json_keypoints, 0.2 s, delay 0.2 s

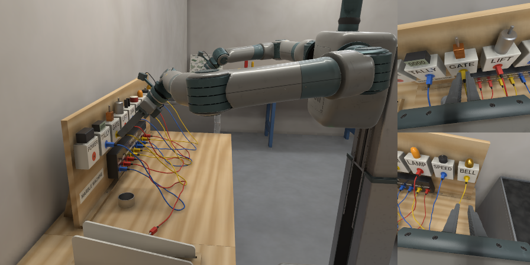R 646 -545 259, 71 -1 -71, 0 -100 0, 24. L 793 66 225, 70 0 -72, 0 -100 0, 12. Base. Camera 440 1114 583, 8 -95 -31, -100 -8 1
{"right": {"points": [561.4, -544.7, 344.3, 646.2, -523.4, 259.3, 646.1, -567.2, 259.5]}, "left": {"points": [709.2, 65.8, 311.6, 792.7, 49.6, 225.5, 792.8, 81.4, 225.4]}, "base": [0.0, 0.0, 0.000]}

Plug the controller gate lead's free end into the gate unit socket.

{"right": {"points": [564.2, -545.0, 342.7, 648.8, -523.7, 257.4, 648.7, -567.5, 257.6]}, "left": {"points": [708.9, 66.7, 309.8, 793.8, 56.1, 225.1, 793.8, 76.1, 225.0]}, "base": [0.2, 0.0, 0.000]}
